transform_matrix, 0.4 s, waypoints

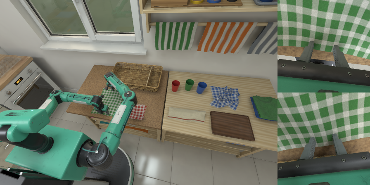R 713 -12 13, 0 0 -100, 2 100 0, 43. L 446 -6 13, 0 0 -100, -2 -100 0, 48. Base. Camera 20 -543 1038, 55 22 -80, 23 -97 -11
right matrix: -1.000 0.019 0.003 0.713 0.019 1.000 0.000 -0.012 -0.003 0.000 -1.000 0.013; gripper: 0.043
left matrix: 1.000 -0.021 0.000 0.446 -0.021 -1.000 -0.003 -0.006 0.000 0.003 -1.000 0.013; gripper: 0.048
base: 0.000 0.000 0.000

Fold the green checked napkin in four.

right matrix: -1.000 0.018 0.001 0.713 0.018 1.000 0.001 -0.013 -0.001 0.001 -1.000 0.010; gripper: 0.036
left matrix: 1.000 -0.021 0.000 0.446 -0.021 -1.000 -0.001 -0.006 0.000 0.001 -1.000 0.012; gripper: 0.037
